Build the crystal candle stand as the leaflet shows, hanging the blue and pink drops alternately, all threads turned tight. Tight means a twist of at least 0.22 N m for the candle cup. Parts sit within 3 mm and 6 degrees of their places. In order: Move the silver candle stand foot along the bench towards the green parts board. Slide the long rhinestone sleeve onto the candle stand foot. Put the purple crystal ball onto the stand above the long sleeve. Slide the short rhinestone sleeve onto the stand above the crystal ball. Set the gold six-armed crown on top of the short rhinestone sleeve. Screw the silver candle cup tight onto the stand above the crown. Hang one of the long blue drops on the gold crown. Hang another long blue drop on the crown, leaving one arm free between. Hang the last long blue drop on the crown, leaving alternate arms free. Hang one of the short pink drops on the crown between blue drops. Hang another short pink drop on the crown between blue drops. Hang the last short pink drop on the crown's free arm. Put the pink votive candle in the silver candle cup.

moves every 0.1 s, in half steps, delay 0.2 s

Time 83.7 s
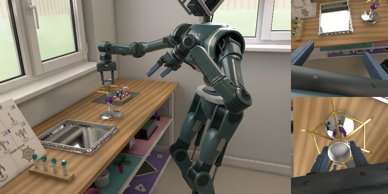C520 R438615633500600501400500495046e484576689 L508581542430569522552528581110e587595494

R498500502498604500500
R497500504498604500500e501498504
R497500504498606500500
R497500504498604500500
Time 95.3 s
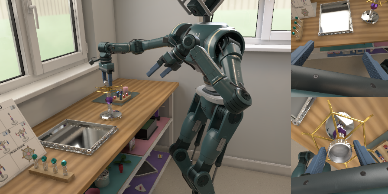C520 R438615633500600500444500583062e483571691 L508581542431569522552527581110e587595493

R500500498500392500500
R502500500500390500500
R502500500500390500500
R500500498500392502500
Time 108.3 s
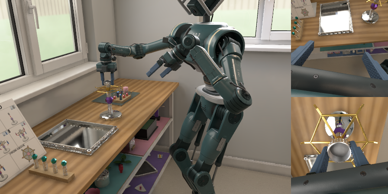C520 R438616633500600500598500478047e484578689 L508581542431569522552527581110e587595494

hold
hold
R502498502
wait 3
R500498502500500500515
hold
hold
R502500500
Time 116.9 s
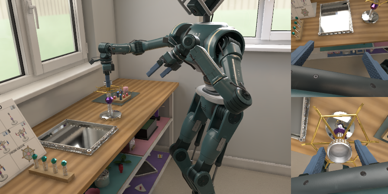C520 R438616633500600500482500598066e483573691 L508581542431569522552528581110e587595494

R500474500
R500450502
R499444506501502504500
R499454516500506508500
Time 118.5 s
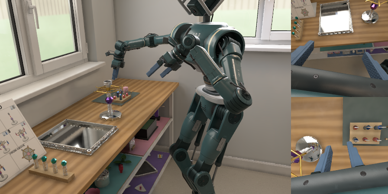C520 R443621680475597507525500597034e508567729 L508581542431569522552527581110e587595494

R517572538495520485500
R510552520496514489500
R505528507497506493500
R502510502
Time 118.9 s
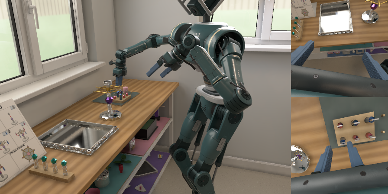C520 R447637691485599506541500591034e513568732 L508581542431569522552527581110e587595494

hold
hold
R502524498500502500500
R504548499
R504558501
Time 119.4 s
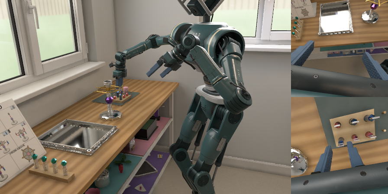C520 R448639692487599506543500590034e513569732 L508581542431569522552528581110e587595494

R500552502
R498538500
R500524500
R500510500
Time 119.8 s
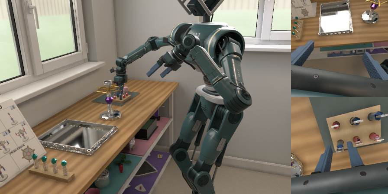C520 R448650692487599506543500590034e512572730 L508581542431569522552528581110e587595494

hold
hold
R500500500500500500466
hold
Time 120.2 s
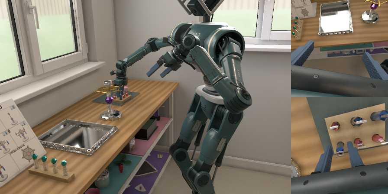C520 R448653692487599506543500590034e511574729 L508581542431569522552528581110e587595494

hold
hold
hold
hold
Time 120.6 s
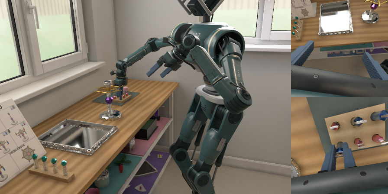C520 R448653692487599506543500590016e511574729 L508581542431569522552528581110e587595494

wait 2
R500476500
R498452500
R489432494503494507500
R481422484506486511500
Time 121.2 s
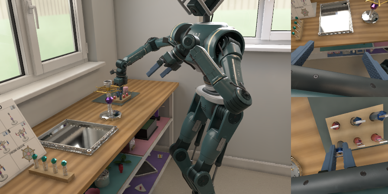C520 R448652692487599506543500590015e512573730 L508581542431569522552527581110e587595494

R469414470506480513500
R461412460506478513500
R458414451504476513500
R460418445504476511500
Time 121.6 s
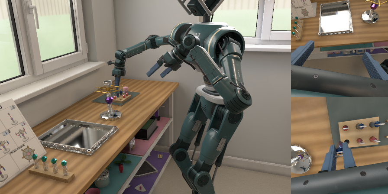C520 R443633687479597507533500594015e512569731 L508581542431569522552528581110e587595494

R459422439502476511500
R461426436502478511500e460494466
R462426432500478508500
R465430428501478504500
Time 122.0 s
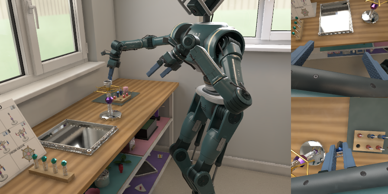C520 R434615675470595505515500599015e504569725 L508581542431569522552528581110e587595494

R468436421500476502500
R470442415500476502500
R474450414500478502500
R477456408500478500500
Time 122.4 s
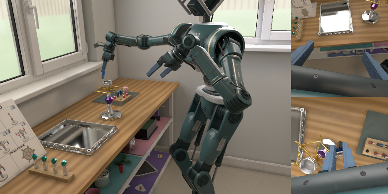C520 R427600658467594499498500600015e494568714 L508581542431569522552528581110e587595494

R482466403501478496500
R487478398501476494500
R493498399501478494500
R499516400502478492500
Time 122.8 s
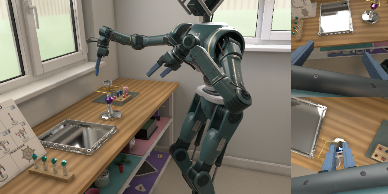C520 R422592637469595494481500598015e484565697 L508581542431569522552528581110e587595494

R503540411502478490500
R508562426504478489500
R510582447504480489500
R509590463504480489500
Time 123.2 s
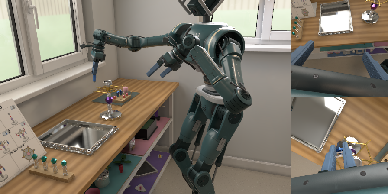C520 R422597617477597492465500594015e479564679 L508581542431569522552528581110e587595494

R505576483504484489500
R503556493504488491500
R502530498503492496500
hold
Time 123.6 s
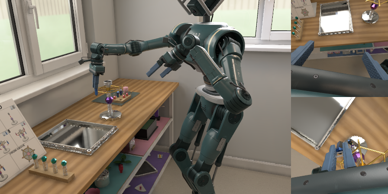C520 R423613610486599493453500588015e479570670 L508581542431569522552528581110e587595494

hold
hold
hold
R482516507
R465532514
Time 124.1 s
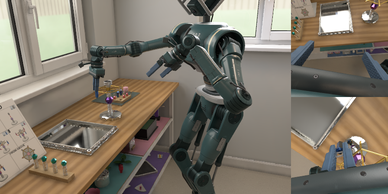C520 R423617610487599493450500587015e479571669 L508581542431569522552528581110e587595494

R459538521
R463534525500500500500
R472526531
R484518532
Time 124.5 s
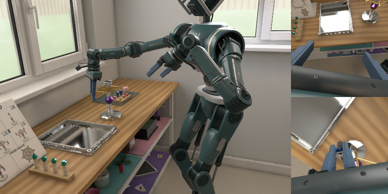C520 R417622613488599493450500587015e480572666 L508581542431569522552527581110e587595494

R501510525
R515504517
R520504512
R518508512
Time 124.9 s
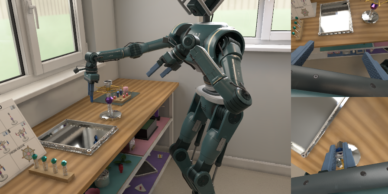C520 R414626619488599493450500587015e480573669 L508581542431569522552528581110e587595494

R517508509
R513506507
R509508506
R506510503
